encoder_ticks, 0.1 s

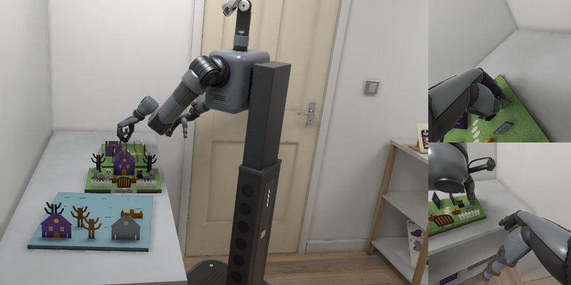R joints 26 72 -59 114 -135 27 -108, 430 -110 78, -10 52 -85, 99 2 -10, 96, tips 17 -13 122, 29 106 123, 6 107 125, -18 107 121. L joints 32 16 -52 78 -4 -88 94, 601 88 54, 1 2 -100, -77 -64 -2, 0, tips 17 -39 123, 24 -54 124, 6 -51 124, -14 -43 56. Torso joints 807. Base. Camera -811 1639 764, 47 -82 -32, -85 -52 9
2343,2863,1377,3349,512,2354,823,96,17,-13,122,29,106,123,6,107,125,-18,107,121,2412,2225,1452,2934,2008,1045,3123,0,17,-39,123,24,-54,124,6,-51,124,-14,-43,56,807,0,0,2048

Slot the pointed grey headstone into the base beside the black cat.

2345,2863,1376,3348,514,2354,822,96,17,-13,122,29,106,124,6,107,125,-18,107,121,2411,2225,1451,2933,2008,1045,3123,0,17,-39,123,24,-54,124,6,-51,124,-14,-43,56,807,0,0,2048
